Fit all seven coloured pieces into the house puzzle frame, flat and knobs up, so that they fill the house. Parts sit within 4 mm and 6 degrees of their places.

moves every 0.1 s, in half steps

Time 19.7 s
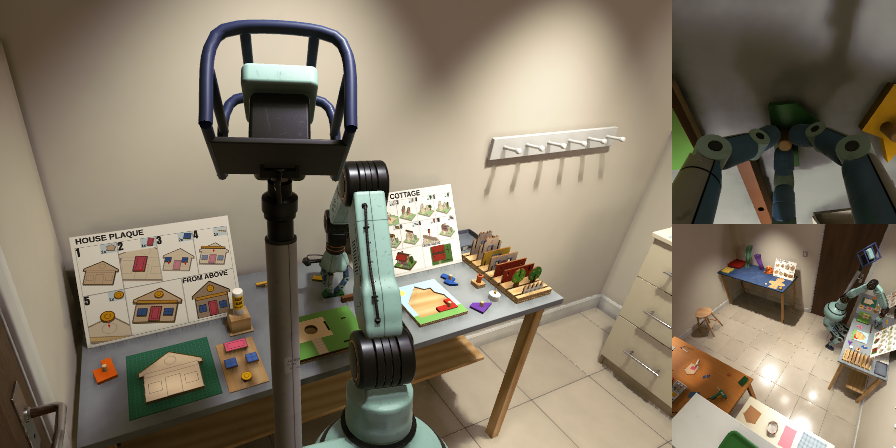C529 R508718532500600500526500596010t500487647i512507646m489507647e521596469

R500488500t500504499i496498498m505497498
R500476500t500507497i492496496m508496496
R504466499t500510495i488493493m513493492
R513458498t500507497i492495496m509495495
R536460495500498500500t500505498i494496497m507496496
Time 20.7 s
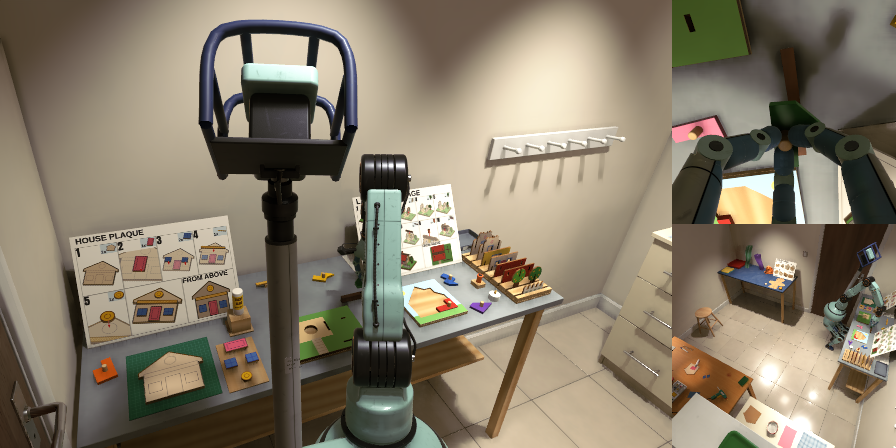C529 R537703529499600500523500597008t500489646i511506646m490506646e530588459

R618498485499496498500i495497497m505497497
R618504485499496498500t500505498i494496497m507496497
R617510486500496497500i493496496m508496496
R614516486500496497500t500506497
R600520488
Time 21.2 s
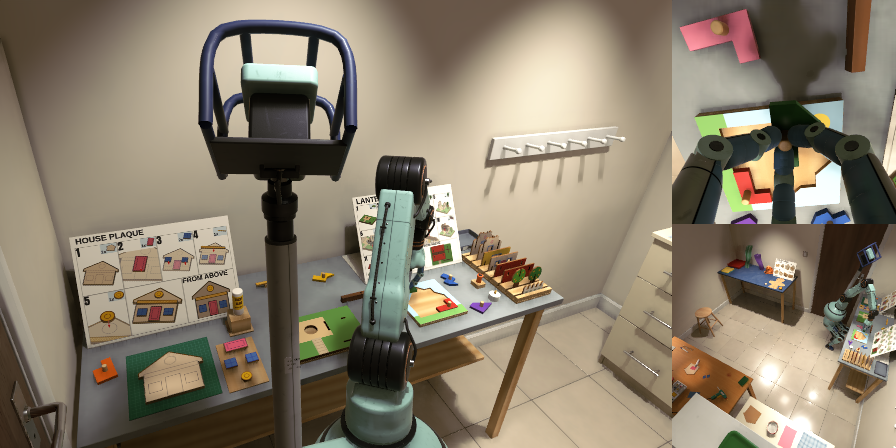C529 R569706525499600500520500598007t500489646i511506646m490506646e541589461

R580520491500498500500t500505498i494497497m507497497
R551516495
R525510497500498497500
R509504498t500504498m506497497
Rt500503498i495497498m505497497
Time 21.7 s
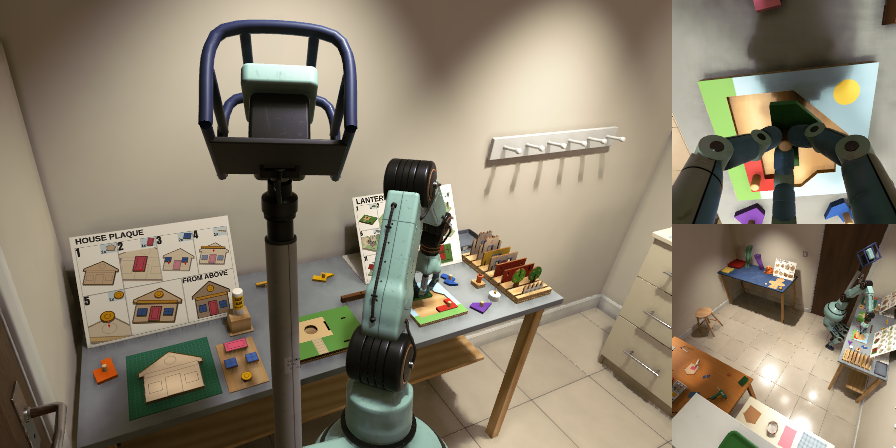C529 R579709524500600500518500598007t500489646i511506646m490506646e546592463

Rt500503499i496498499m504498498
Rt500502499i497498499
R500502500t500503499i496498498
R500508500502498499500m504499498
R501516502500494497500t500502499i497499499m503499499
